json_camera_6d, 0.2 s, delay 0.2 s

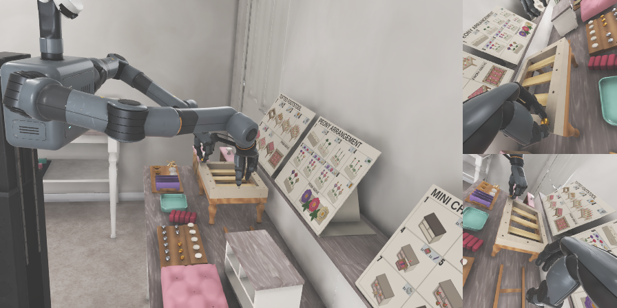R 34 79 1372, -8 95 31, 30 -28 91, 42, tips 17 17 124, 26 76 124, 6 76 125, -13 40 66. L -117 16 1782, -3 91 41, -79 -27 55, 2, tips 17 -34 123, 25 -59 125, 6 -45 64, -14 -43 56. Base. Camera 759, 8 -95 -32
{"right": {"position": [0.034, 0.079, 1.372], "rotation": [-0.949, -0.172, 0.264, 0.304, -0.276, 0.912], "gripper": 0.042, "thumb": [0.017, 0.017, 0.124], "index": [0.026, 0.076, 0.124], "middle": [0.006, 0.076, 0.125], "ring": [-0.013, 0.040, 0.066]}, "left": {"position": [-0.117, 0.016, 1.782], "rotation": [-0.613, 0.311, -0.726, -0.790, -0.273, 0.550], "gripper": 0.002, "thumb": [0.017, -0.034, 0.123], "index": [0.025, -0.059, 0.125], "middle": [0.006, -0.045, 0.064], "ring": [-0.014, -0.043, 0.056]}, "base": [0.000, 0.000, 0.000]}

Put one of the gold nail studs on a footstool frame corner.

{"right": {"position": [0.034, 0.079, 1.371], "rotation": [-0.949, -0.173, 0.264, 0.304, -0.276, 0.912], "gripper": 0.042, "thumb": [0.017, 0.017, 0.124], "index": [0.026, 0.076, 0.124], "middle": [0.006, 0.075, 0.125], "ring": [-0.013, 0.041, 0.066]}, "left": {"position": [-0.117, 0.019, 1.783], "rotation": [-0.613, 0.312, -0.726, -0.790, -0.272, 0.550], "gripper": 0.000, "thumb": [0.018, -0.037, 0.123], "index": [0.025, -0.056, 0.124], "middle": [0.006, -0.045, 0.064], "ring": [-0.013, -0.043, 0.056]}, "base": [0.000, 0.000, 0.000]}
